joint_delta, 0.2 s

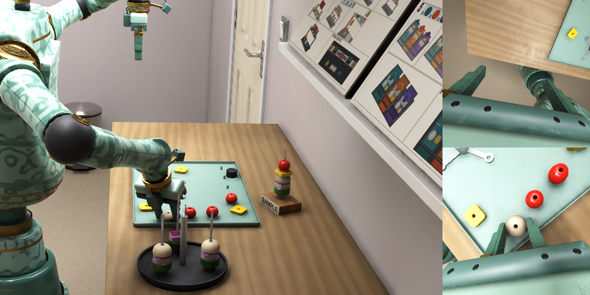R joints 78 65 -102 119 -124 49 -16, 416 -215 22, 23 40 -89, 88 -48 1, 37. L joints 108 75 -75 124 163 -142 107, 348 342 302, 0 0 -100, 0 -100 0, 110. Torso joints 355. Base. Camera 312 -1795 771, 13 93 -34, 99 -12 5

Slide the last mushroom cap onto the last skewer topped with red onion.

R500499500499501500499491 B500500500
